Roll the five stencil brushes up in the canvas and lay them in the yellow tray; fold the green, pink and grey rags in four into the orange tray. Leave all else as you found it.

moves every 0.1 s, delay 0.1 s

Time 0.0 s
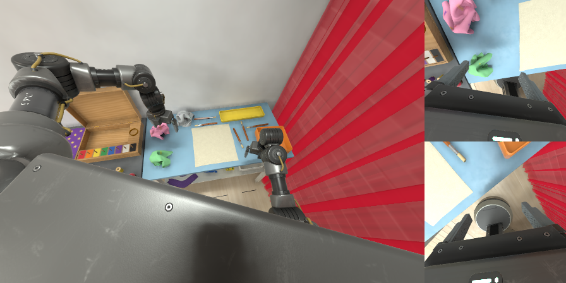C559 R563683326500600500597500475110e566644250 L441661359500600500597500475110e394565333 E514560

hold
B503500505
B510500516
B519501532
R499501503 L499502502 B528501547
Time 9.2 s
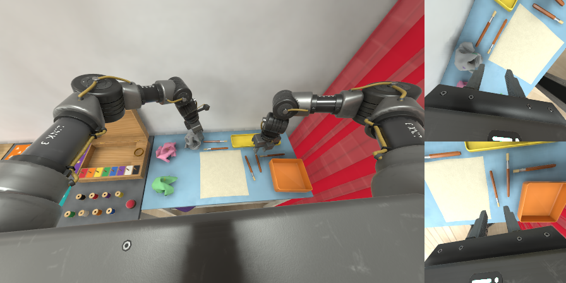C557 R563663337500600500598500521036e616571321 L488662363521598504534497406046e431569323 E495557

L535499512503514498496
L530500511503513498500
L525500509502511499500
L516500506501507499500
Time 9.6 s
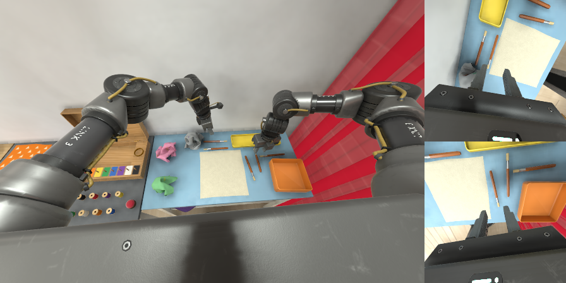C557 R563663337500600500598500521036e616571321 L503662368525597502513499401036e449570323 E495557

L509500503501504499500
hold
hold
hold
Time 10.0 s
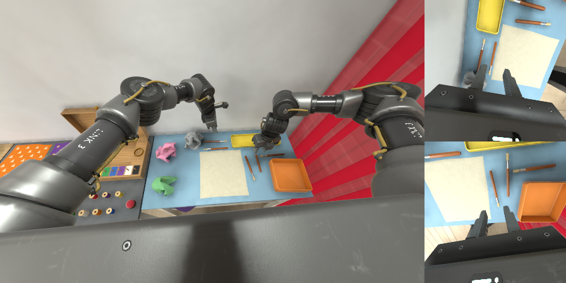C557 R563663337500600500598500521036e616571321 L508662370526597502506500400036e456571322 E495557

L500499500
hold
hold
R500501500 L500502500
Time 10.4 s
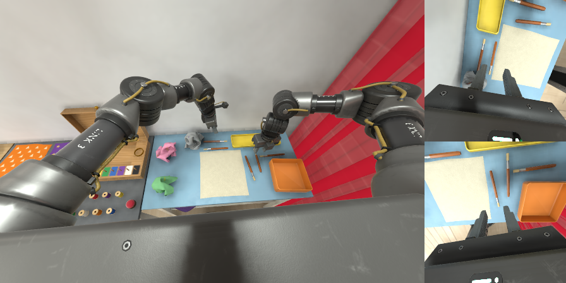C557 R563663337500600500598500521036e616571321 L508662370526596502506500400036e456570322 E495557

R500505500e499505501 L499506500e501503500
R500512500e499511501 L499512499e500509501
R500518500e499517500 L501517500e500516500
R500523500e499522500 L500523500e501522500
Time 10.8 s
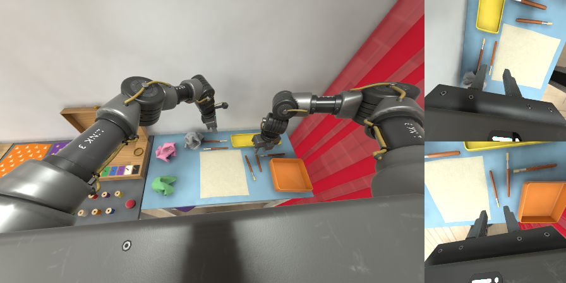C557 R563664337500600500598500521036e616572321 L508663370526597502506500400036e456571322 E495557

R500523500e499522500 L500524500e502522499
R499519500e500519500 L500520500e501519500
R499518500e500519500 L500518500e501519500
R500517499e500519500 L500517499e500518500
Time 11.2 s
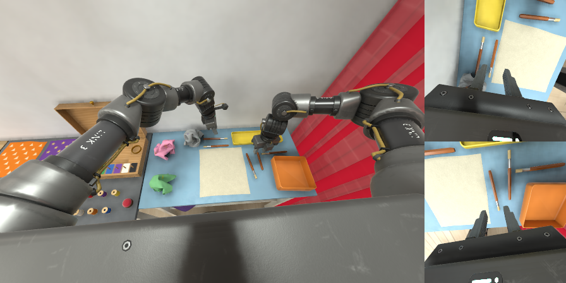C557 R563666337500600500598500521036e616572321 L508664370526597502506500400036e457571321 E495557

R500516499e500517500 L500516499e500517500
R500515500e500515501 L500514500e500515500
R500516500e500516501 L500516500e500516500
R500517500e500518501 L500518500e500517500
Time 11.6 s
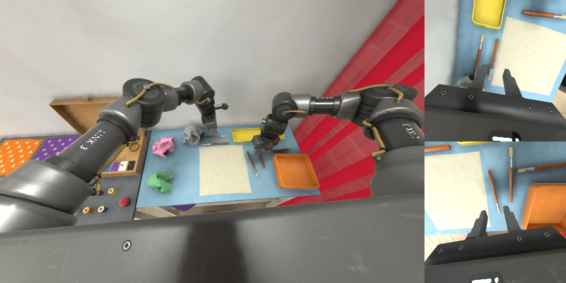C557 R563666337500600500598500521036e616573321 L508664370526596502506500400036e457572321 E495557

R500519500e500519500 L500519500e500519500
R500518500e500519500 L500518500e500519500
R500519500e500519500 L500519500e501519500
R500517500e500518501 L500517500e500518500
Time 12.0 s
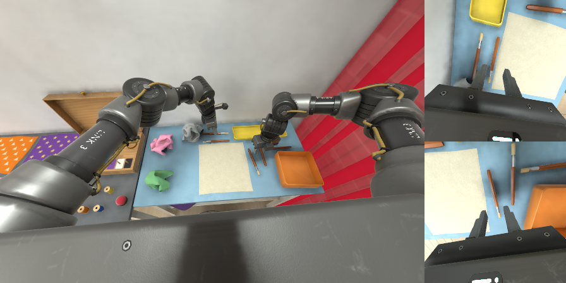C557 R563665337500600500598500521036e616573321 L508664370526597502506500400036e457571321 E495557

R500519500e500519501 L500518500e500519500
R500520500e500520500 L500520500e500520500
R500520499e500520500 L499520499e499520501
R500518500e500519500 L500518499e499518500
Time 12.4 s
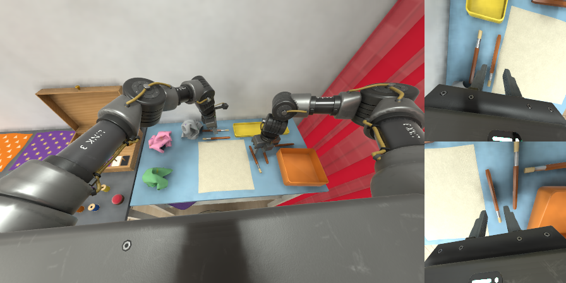C557 R563665337500600500598500521036e616572321 L508664370526597502506500400036e457571321 E495557

R500514500e500516501 L500514500e499515501
R500509500e500511501 L500509500e499511501
Re500505501 Le498506501
hold
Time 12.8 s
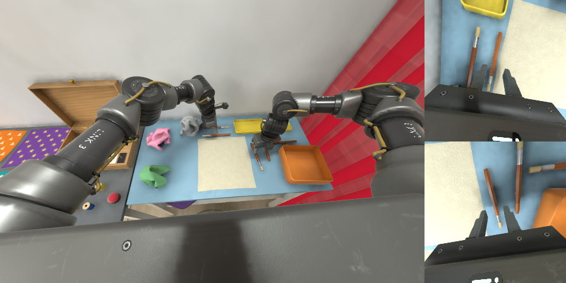C557 R563664337500600500598500521036e616572321 L508663370526597502506500400036e456570322 E495557

hold
R500500499
hold
R500501500 L500501500
R499502500 L500502500
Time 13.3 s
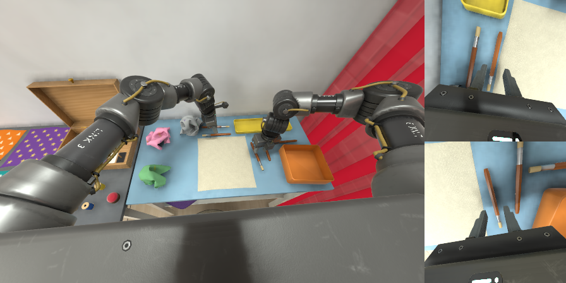C557 R563663337500600500598500521036e616571321 L508662370526597502506500400036e456570322 E495557

R499505500500500500496 L500505500500500501496
R500510499 L501511501500500502500
R500515499500500500494 L502516502500500502494
R500517500 L503520502500500502500
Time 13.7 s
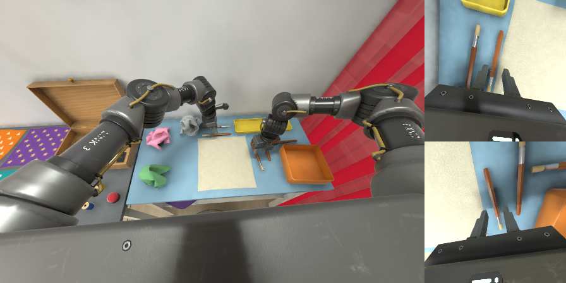C557 R563666336500600500598500521030e616572321 L508665370525597502506500400028e459572321 E495557

R500517500 L502520502500500502500
R500516500 L501517501
R500514499 L500513501
R500511499 L500511500
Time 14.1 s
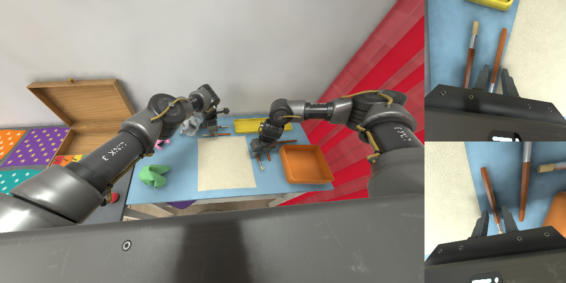C557 R563673336500600500598500521030e615577320 L509673371523597501506500400028e469579316 E495557

R499508500 L500509500
R500504500 L500505500e502504498
R500502500 Le498499502
hold
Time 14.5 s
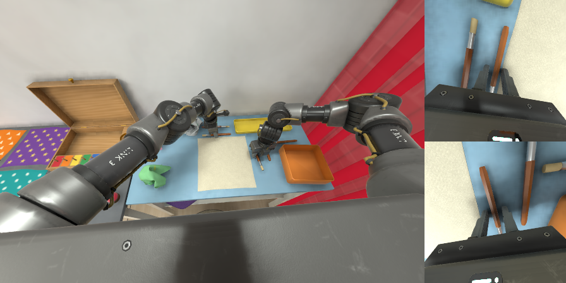C557 R563676336500600500598500521030e614579320 L509676371523597501506500400028e472583314 E495557

hold
hold
R500500500500500500495 L500500500500500500495
hold
R500499500500500500495 L500500500500500500495
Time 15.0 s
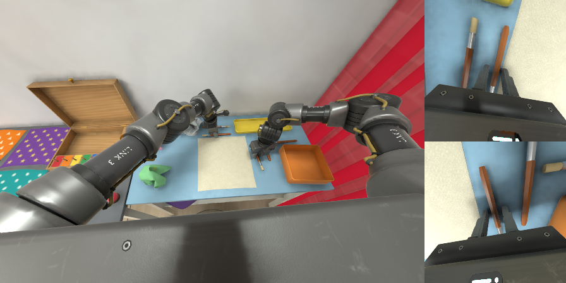C557 R563677336500600500598500521026e614580320 L509676371523597501506500400026e471583314 E495557

L500500500500500500495
R500500500500501500495 L500500499500500500495
L500500499500500500495
R500500499500500500495 L499500500500500500495
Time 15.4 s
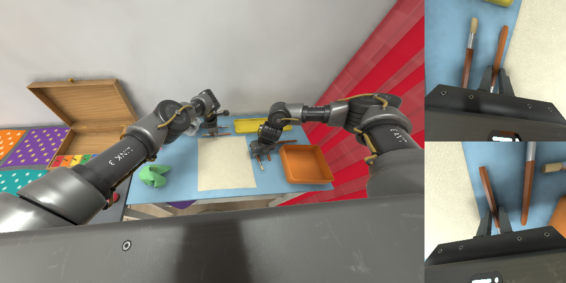C557 R563676337500600500598500520016e614580320 L509676371523597501506500400016e471583314 E495557

L500500500500500500496
R500500500500500499496 L500500500
L500500500500500500496
R500500500500500500496
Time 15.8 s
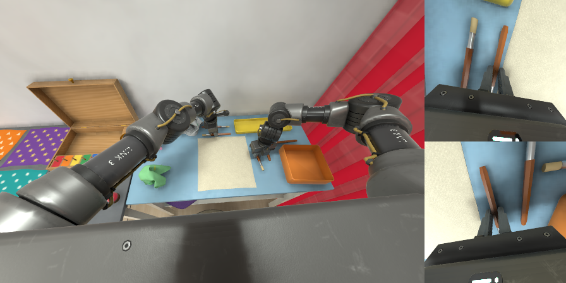C557 R563677336500600500598500520013e614580320 L509676371522597501506500400013e471583314 E495557

R500500500500500500505 L500500500500500500505
hold
hold
R500499500
R500497500 L500499499
